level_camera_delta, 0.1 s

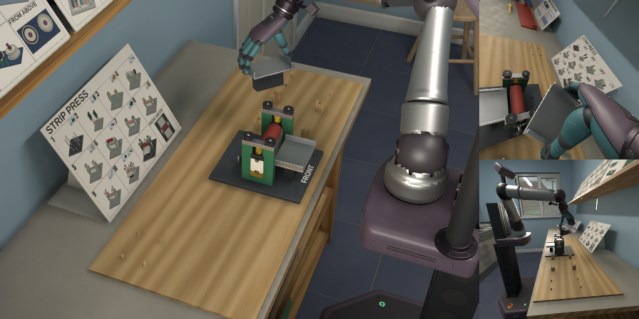R 75 969 1487, 6 99 -10, -90 1 -44, 96, tips 14 -14 121, 21 114 118, 4 113 122, -13 112 118, -28 107 100. Base. Camera 1237, 0 66 75, 100 0 0

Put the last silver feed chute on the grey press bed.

R468492474505471504500t500512503i500496502m500494501r500497501
